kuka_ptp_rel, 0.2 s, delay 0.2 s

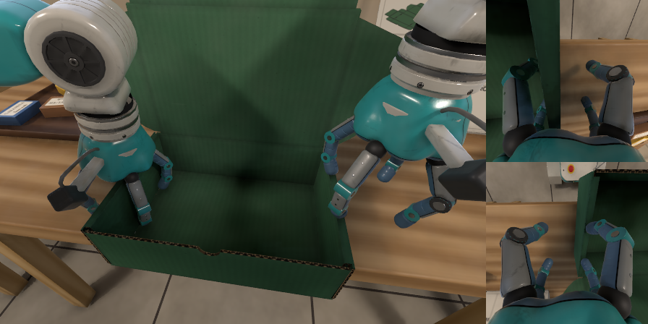R joints 66 39 -76 116 70 -84 45, 350 -106 851, 1 4 -100, 72 69 3, 75, tips 0 -44 123, 45 0 122, 0 44 122, -44 0 123. L joints 49 43 -69 111 56 -95 31, 363 203 781, 2 16 -99, -72 69 10, 79, tips 0 44 123, 44 0 123, 0 -48 124, -44 0 123. Torso joints 452. Base. Head 7 42. Camera 157 10 1052, 74 9 -67, 12 -99 0

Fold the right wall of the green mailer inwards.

R: PTP_REL {A1 1.51, A2 -3.63, A3 0.52, A4 -2.04, A5 0.78, A6 -1.23, A7 1.53}
R: GRIP(75.1)
R: SET_middle({middle_x 0.0, middle_y -1.0, middle_z -1.4})
L: PTP_REL {A1 0.00, A2 -0.05, A3 -0.02, A4 -0.06, A5 -0.02, A6 0.01, A7 0.00}
L: GRIP(83.9)
L: SET_middle({middle_x 0.0, middle_y 1.0, middle_z 0.0})
